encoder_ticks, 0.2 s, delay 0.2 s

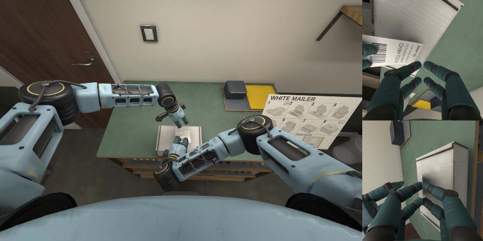R joints 57 3 -117 103 9 -112 -56, 368 -7 986, 78 -24 -58, -58 7 -81, 0, tips 18 -6 130, 19 5 130, -19 5 130, -19 -6 130. L joints 79 22 -106 88 82 -53 -88, 476 -1 994, 7 -28 -96, 91 41 -5, 4, tips 19 10 131, 19 -10 131, -19 -10 131, -19 10 131. Torso joints 887. Base. Head 0 58. Camera 123 1 1573, 53 0 -85, 0 -100 0
2697,2078,711,3222,2149,777,1412,0,18,-6,130,19,5,130,-19,5,130,-19,-6,130,2946,2299,841,3044,2982,1448,1048,4,19,10,131,19,-10,131,-19,-10,131,-19,10,131,887,0,0,2048,2049,2709

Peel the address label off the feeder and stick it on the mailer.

2666,2072,673,3155,2117,839,1431,1,18,8,123,19,-14,119,-19,-14,119,-19,15,117,2898,2247,819,3001,2935,1483,1084,5,19,10,131,19,-10,131,-19,-10,131,-19,11,131,887,0,0,2048,2050,2708
